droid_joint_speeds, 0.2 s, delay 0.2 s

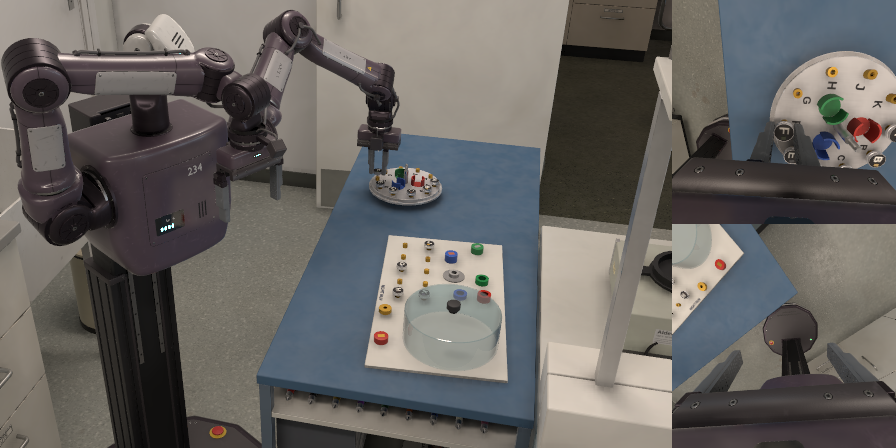R joints 166 10 -110 107 -52 69 -162, 305 37 1217, 0 0 -100, 0 -100 0, 110. L joints 38 135 -94 86 -45 37 -3, 16 717 942, 0 0 -100, 85 52 0, 24. Torso joints 705. Base. Camera 1333 -785 1952, -60 61 -51, 71 71 1

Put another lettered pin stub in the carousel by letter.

[0.00, 0.00, 0.00, 0.00, 0.00, 0.00, 0.00, 0.00, 0.03, -0.03, -0.04, 0.00, 0.03, -0.03, 0.02, 1.00, 0.000, 0.000, 0.000, 0.00]
